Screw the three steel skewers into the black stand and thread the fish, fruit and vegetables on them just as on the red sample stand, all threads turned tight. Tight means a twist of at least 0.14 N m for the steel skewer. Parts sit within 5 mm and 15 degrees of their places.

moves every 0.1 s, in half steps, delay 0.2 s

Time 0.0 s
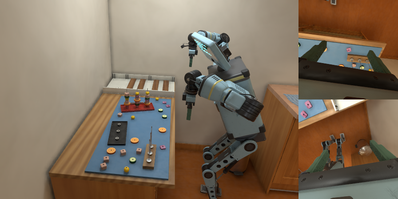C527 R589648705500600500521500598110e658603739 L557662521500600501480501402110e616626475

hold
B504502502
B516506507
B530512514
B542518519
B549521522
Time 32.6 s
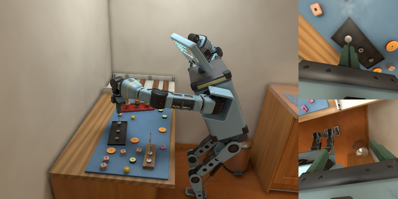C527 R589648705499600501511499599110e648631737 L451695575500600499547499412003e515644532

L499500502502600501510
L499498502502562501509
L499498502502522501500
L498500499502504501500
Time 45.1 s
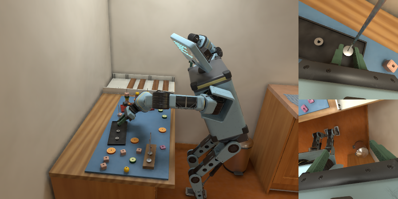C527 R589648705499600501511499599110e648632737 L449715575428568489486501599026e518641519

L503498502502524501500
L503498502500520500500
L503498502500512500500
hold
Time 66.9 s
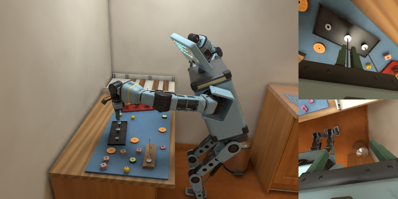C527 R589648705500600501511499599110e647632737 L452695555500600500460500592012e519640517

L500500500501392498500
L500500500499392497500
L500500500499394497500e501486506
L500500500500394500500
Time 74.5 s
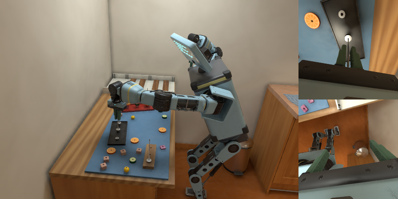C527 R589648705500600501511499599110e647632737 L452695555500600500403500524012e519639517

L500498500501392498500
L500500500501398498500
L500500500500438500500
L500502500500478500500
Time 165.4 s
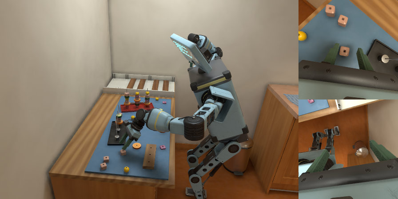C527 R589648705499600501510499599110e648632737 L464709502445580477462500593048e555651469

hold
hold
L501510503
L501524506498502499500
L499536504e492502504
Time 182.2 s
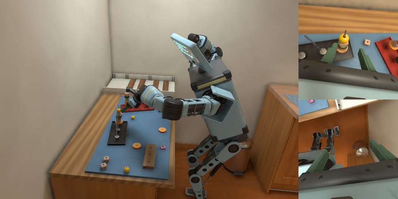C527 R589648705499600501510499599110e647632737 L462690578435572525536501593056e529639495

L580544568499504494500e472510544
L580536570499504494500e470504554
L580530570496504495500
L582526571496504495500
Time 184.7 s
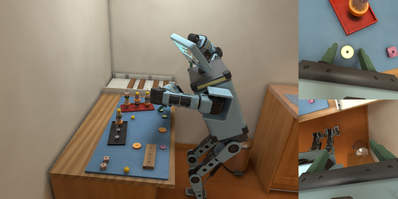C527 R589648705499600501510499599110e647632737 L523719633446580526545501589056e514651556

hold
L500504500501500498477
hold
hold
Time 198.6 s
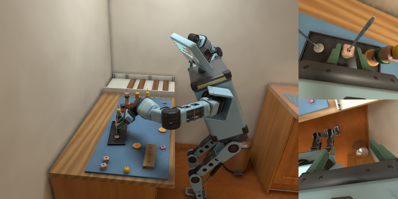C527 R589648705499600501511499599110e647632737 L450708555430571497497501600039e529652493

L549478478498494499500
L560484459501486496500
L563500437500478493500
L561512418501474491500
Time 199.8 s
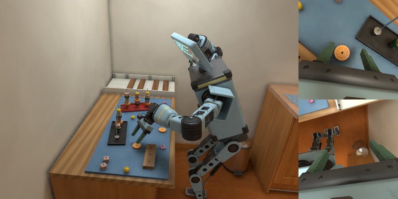C527 R589648705499600501510499599110e647631737 L482709520445579474458500591070e554652470

hold
hold
L499510502
L498524503
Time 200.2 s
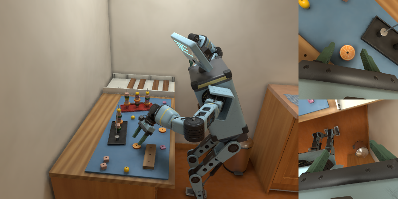C527 R589648705499600501511499599110e648631737 L483710519446580473457501590070e554653470

L497536505
L498540503
L499534502
L499524502501500498500
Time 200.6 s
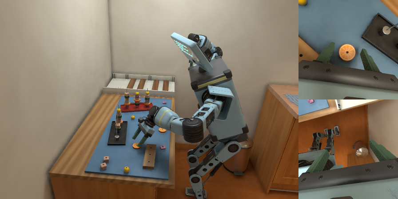C527 R589648705499600501511499599110e648631737 L482714519446580473457501590070e553654471

L500512500
hold
hold
L500500500500500500478
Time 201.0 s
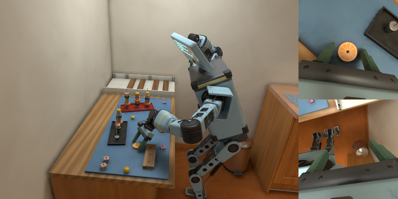C527 R589648705499600501511499599110e648631737 L482720520447580473457501590070e552656471

hold
hold
hold
hold
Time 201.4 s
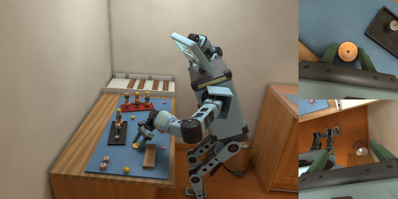C527 R589648705499600501511499599110e648631737 L482720520446580473457501590051e552656471

hold
L499480502
L497460505
L488440521499506502500
L477428540500510500500e476468517
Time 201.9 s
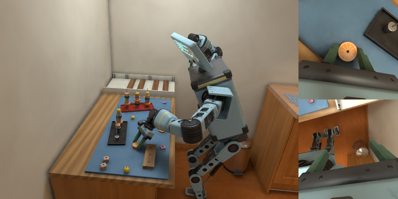C527 R589648705500600501511499599110e648631737 L482717520446580473457501590050e552656471

L467422555500512500500e462460530
L460424565500514500500
L460428567500516500500
L462428569500516500500
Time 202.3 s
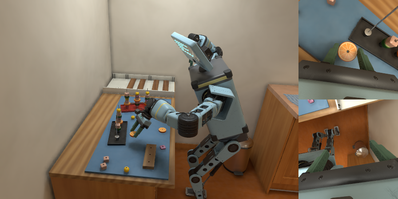C527 R589648705499600501511499599110e648631738 L476701529444580478464501593050e548649475

L460424567499516502500
Re500502500 L460424567499514502500e461460549
L464430563500514500500e465462547
L467438558500514500500e472466547
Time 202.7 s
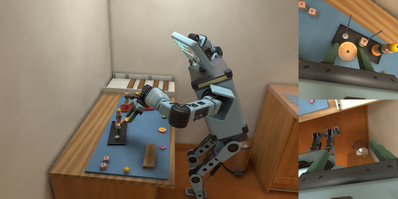C527 R589648705499600501511499599110e648631738 L467685544442580484475501597050e538643484

L475452543500510500500
L483468527500506500500
L491480513
hold
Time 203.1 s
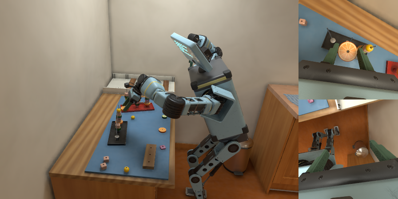C527 R589648705500600501510499599110e647631737 L461672556441580489483501599050e531635495

L500500500
hold
L497500501
L482502497
L466506493
L454510492
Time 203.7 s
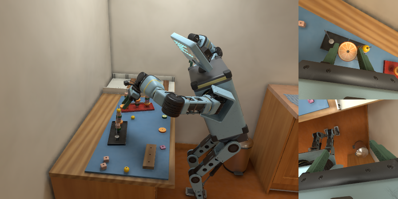C527 R589648705499600501511499599110e647631737 L460672556441580489484501599050e530635496

L453512494
L469518496
L487522498
L497522501
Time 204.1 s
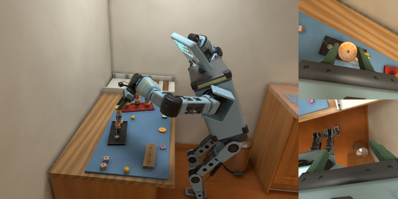C527 R589648705499600501511499599110e647631737 L450674555441580489483501599050e528637498

L500520500
L500528500
L500538500
L500556500
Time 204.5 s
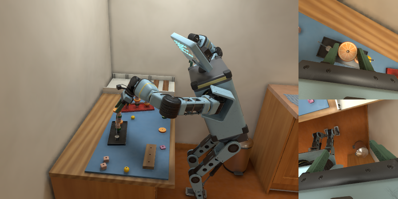C527 R589648705499600501511499599110e647631737 L450678555441580489484501599050e528638498

L500572500e498526496
L500576500e498528496
L500566500502500501500e498528496
L500550500e498522499
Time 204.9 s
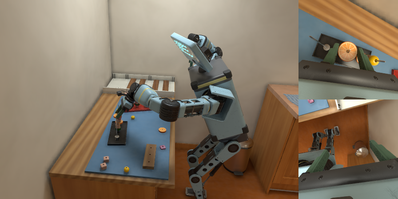C527 R589648705499600501511499599110e647631737 L450692555441580489484501599050e527645498

L500530500
L499514502
L500510500499500497512
hold
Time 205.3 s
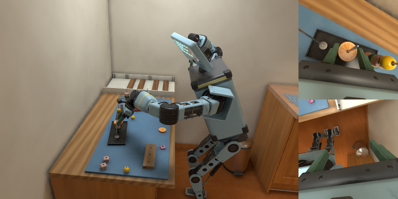C527 R589648705499600501511499599110e647631738 L450702555441580490484501599050e526648498

L500498500500500500500
hold
hold
hold
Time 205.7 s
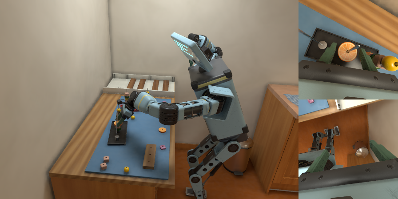C527 R589648705499600501510499599110e647631738 L450702555441580489484501599062e526648498

L515490503
L533480508500502500488
L549476527501510503500
L559482548499520502500
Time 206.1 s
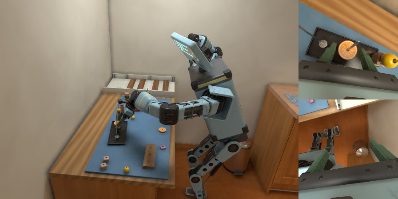C527 R589648705500600501511499599110e647631738 L452701555441580490484501599062e527648497

L559494565499528502500e500492500
L554504576501534503500e494496508
L552508580501536503500e491502513
L551508581501536503500e487504522
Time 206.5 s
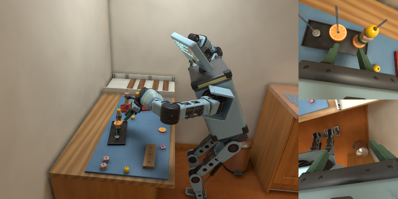C527 R589648705500600501511499599110e647631738 L464698567439579499500501600050e528646496

L551510581501536503500e486504524
L553510581502536501500e486504524
L555510579502538501500e485504529
L555508579501538503500e484504530
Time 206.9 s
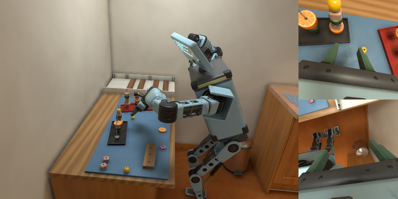C527 R589648705500600501511499599110e647631738 L476700587440578519531501595050e524647501

L555510579501536503500e483506532
L555508582503536502500e483506539
L555510582502536501500e481508541
L555510579502536501500e483508542
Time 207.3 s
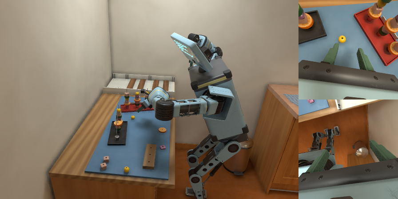C527 R589648705500600501511499599110e647631737 L488702605446576536556501583050e520648509

L555508579503536502500e484506547
L556508580503536502500
L557510579502538501500
L556506578503538502500e489506548
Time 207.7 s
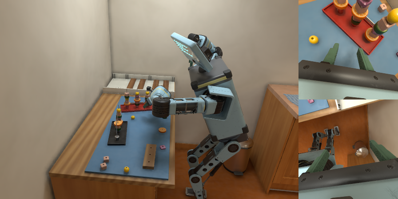C527 R589648705500600501510499599110e647631738 L500704623456575550576501565050e517650519

L557508579504536501500e490504554
L557510579503536499500e491504559
L557510576502536501500e492506560
L557508576503536502500e495504560
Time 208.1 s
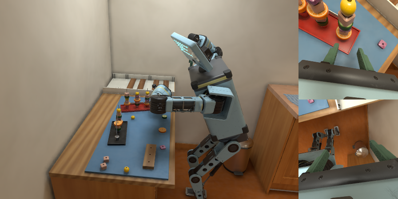C527 R589648705500600501511499599110e647631738 L511706638469574560590501544050e515650528

L558508577504536501500e499504565
L557508576503536499500e500502566
L553508571503534499500e504500564
L549506563504530501500e506498558
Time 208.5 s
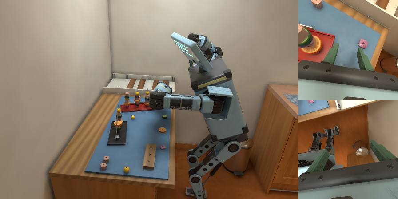C527 R589648705499600501511499599110e647631738 L523708655486572568598501519050e514651542

L537504548503524499500
L526506530501516498500
L511500515502508501500
L504500505
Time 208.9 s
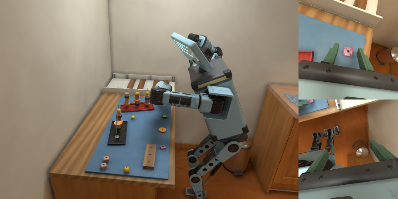C527 R589648705500600501510499599110e647631738 L533709668502571570600501497050e515651556

hold
hold
L498512499
L498524499
L497536501
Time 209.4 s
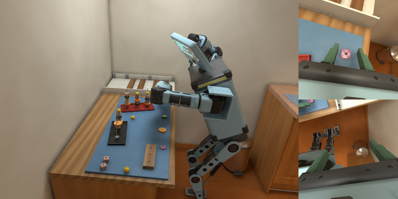C527 R589648705499600501511499599110e647631738 L534709669502571571600501496050e515652557

L499540502
L499536502
L500526500
L500514500
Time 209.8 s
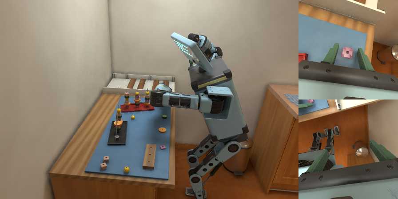C527 R589648705499600501511499599110e647631738 L533717669502571570600501496050e515658558

hold
hold
L500498500500500500478
hold
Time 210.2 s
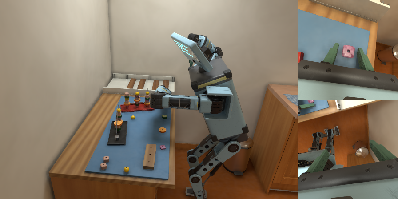C527 R589648705499600501511499599110e647631738 L533720669502571571600501496050e515659558

hold
hold
hold
hold
